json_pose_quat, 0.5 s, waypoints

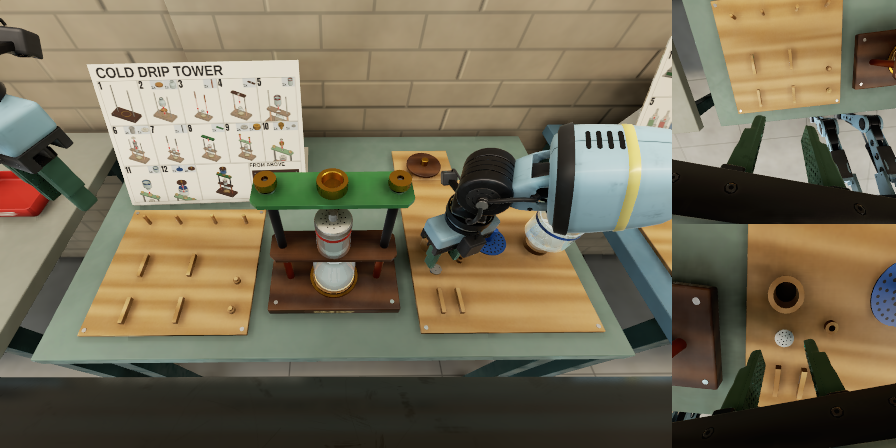R 462 -206 54, -1 1 -100, 35 -94 -1, 43. L 416 321 295, 1 0 -100, -33 -94 0, 39. Base. Head 0 55. Camera 178 0 572, 57 0 -82, 0 -100 0
{"right": {"position": [0.462, -0.206, 0.054], "rotation": [0.004, -0.984, -0.176, 0.005], "gripper": 0.043}, "left": {"position": [0.416, 0.321, 0.295], "rotation": [0.002, -0.986, 0.168, -0.004], "gripper": 0.039}, "base": [0.000, 0.000, 0.000], "head": [-0.001, 0.960]}

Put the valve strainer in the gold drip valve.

{"right": {"position": [0.462, -0.206, 0.015], "rotation": [0.003, -0.984, -0.176, 0.000]}}
